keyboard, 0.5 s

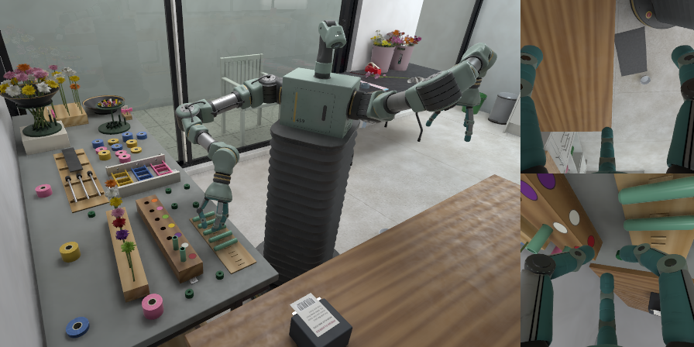R -131 758 914, -16 82 -55, 98 4 -22, 34, tips 0 -25 147, 22 12 146, -21 12 146. L 700 453 1122, 0 100 0, -90 0 44, 142, tips 0 82 147, 71 -41 147, -71 -41 147. Base. Camera 858, 2 51 86, 100 -4 0

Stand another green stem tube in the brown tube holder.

R> d58 f26 w18 i20 q24 j31 x1 L> d1 s1
